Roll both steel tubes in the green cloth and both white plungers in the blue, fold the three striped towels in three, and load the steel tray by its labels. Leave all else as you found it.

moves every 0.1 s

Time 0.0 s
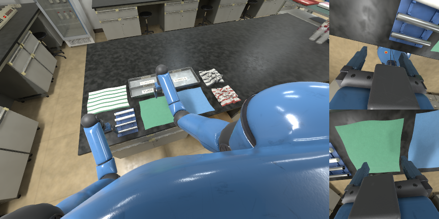C559 R496671387500600500593500536094e525633316 L406684310500600500593500536094e438650241 E479559

hold
B502497499
B508491497
B515482494
R502502503 B522475492
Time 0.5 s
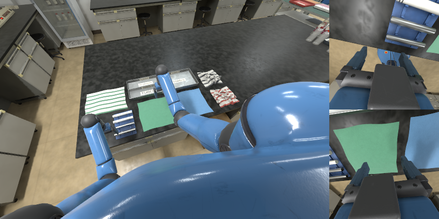C558 R497670388500600501593499536094e525633316 L407684311500600500593499536094e438650241 E479559

B527468490
B529465489
B529464488
B528467489
B524471490
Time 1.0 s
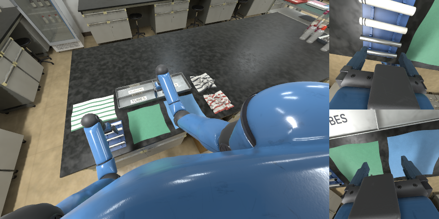C559 R496671387500600500593500536094e523633313 L406684310500600500593500536094e436650238 E479559

B519478492
B512486495
B505494498
hold
hold
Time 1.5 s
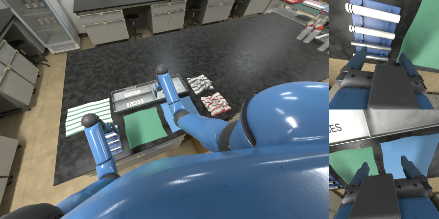C559 R496671387500600500593500536094e525633316 L406684310500600500593500536094e438650241 E479559

hold
hold
hold
hold
hold
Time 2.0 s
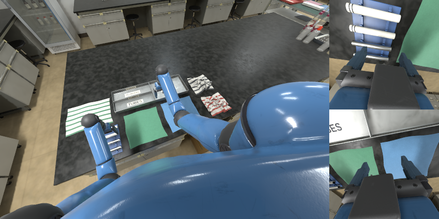C559 R496671387500600500593500536094e525633315 L406684310500600500593500536094e438650241 E479559

hold
hold
L499500497500506500497
L499500495500512500493
L500500494500514500500
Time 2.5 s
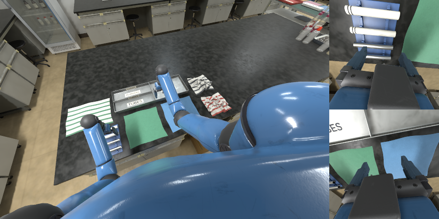C559 R496671387500600500593500536094e525633316 L406684309500600500597500525094e438650240 E479559

L500500493500515500489
L499501492500517500500
L498502492500517500495
L498501492500517500500
L499501492500518500496
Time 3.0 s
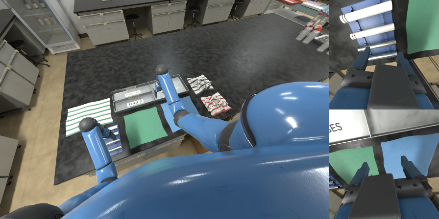C559 R496670387500600500593500536094e525633316 L405684305500600500600500493074e440650237 E479559

L499502491500518500500
L499503491500518500496
L499502492500519500500
L498502492500519500495
L498503491500519500500
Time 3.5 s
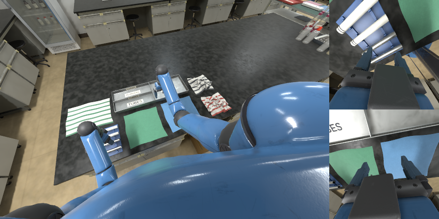C559 R496671387500600500593500536094e525633316 L404686300500600500591500459065e441651234 E479559

L499504491500518500496
L499503491500518500500
L499503491500518500496
L499504492500517501500
L498504493500516501496
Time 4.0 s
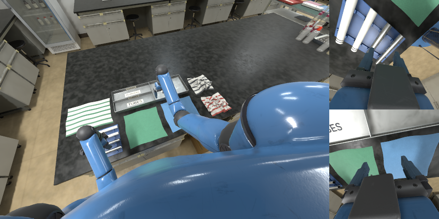C559 R496671387500600500593500536094e525633316 L404688296500600500572500431053e443651230 E479559

L498504492500515500500
L499505492500515500497
L499505493500514500500
L499505494500513500500
L499505494500512500500
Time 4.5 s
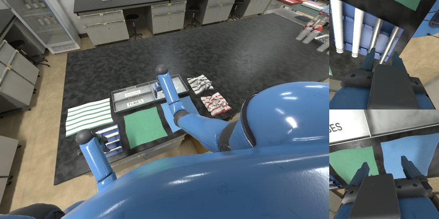C559 R496671387500600500593500536094e525633316 L403691292500600500551500414050e445651227 E479559

L499505494500510500496
L499505494500509500500
L499506495500508500500
L500506496500506500500
L500506496500504500500
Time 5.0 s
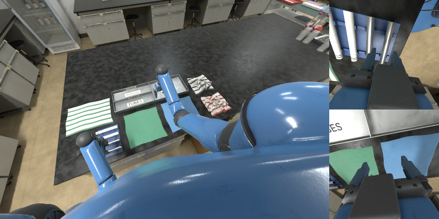C559 R496671387500600500593500536094e525633316 L403694289500600500537500407046e446651224 E479559

L500506497
L500508498500501500500
L500511498
L500515498
L499517499
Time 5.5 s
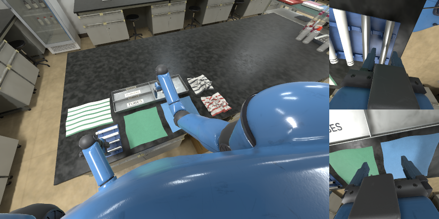C559 R496671387500600500593500536094e525633316 L403700288501600500536500407046e447651223 E479559

L499517499
L500515499
L501512499
L500506499
hold
